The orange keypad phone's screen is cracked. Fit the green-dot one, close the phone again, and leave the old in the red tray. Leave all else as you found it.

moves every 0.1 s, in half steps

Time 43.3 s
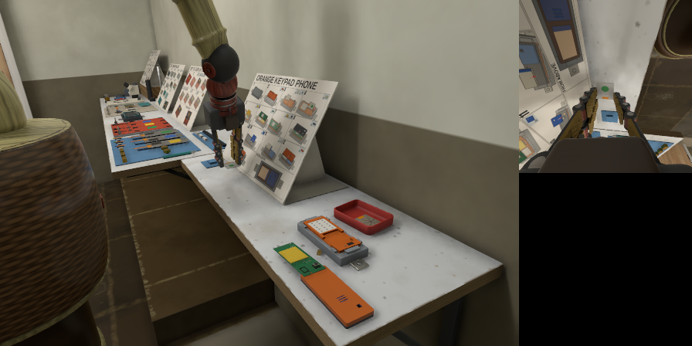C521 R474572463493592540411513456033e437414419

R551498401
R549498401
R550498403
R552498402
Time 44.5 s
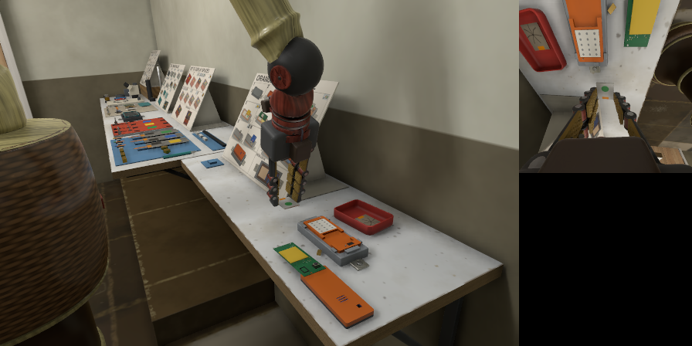C521 R510572402494592539411513456033e454422382

R565496415
R563496415
R562496418
R552502432
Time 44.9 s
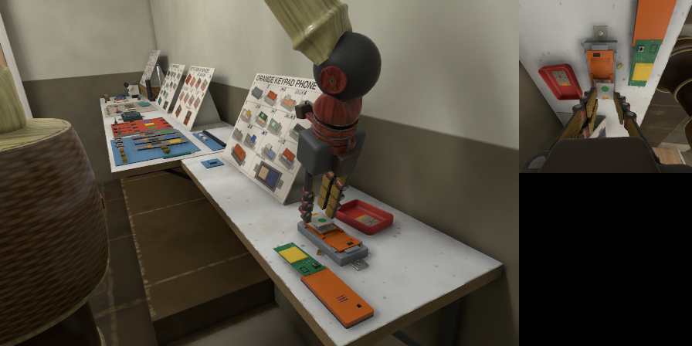C521 R524572384493592539411512456033e460430372

R534510454
R515512477
R504504494
R498498501
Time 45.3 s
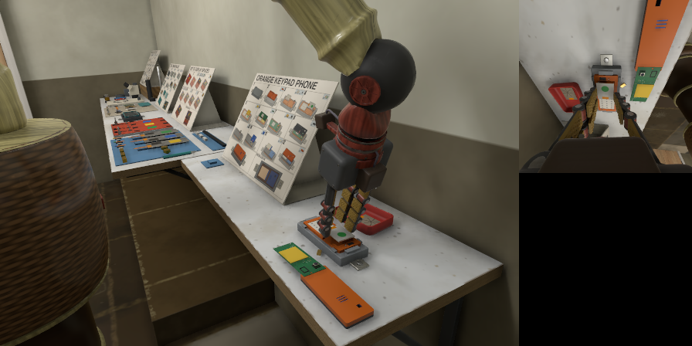C521 R529575377494592539411512456033e462435368

hold
hold
R496498499505500507500
R494500500507498512500
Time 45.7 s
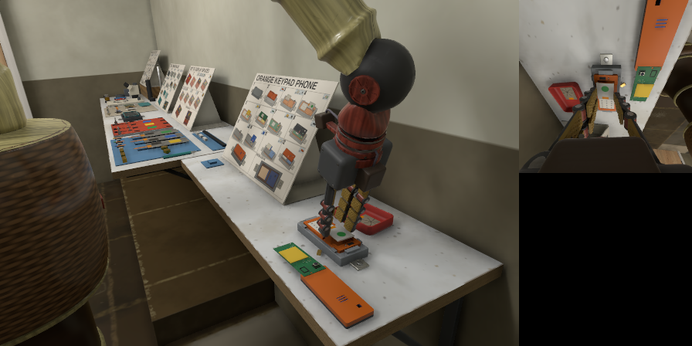C521 R529575377492591540411511456033e463436368

R496502501506498511500
R498502501
R496502501
R494502502
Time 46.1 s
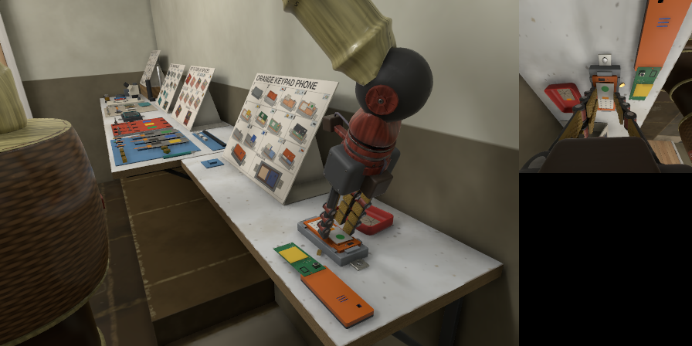C521 R529576377487590542411508456033e465439367

R498500501
hold
R502496499
R500496500499500498500
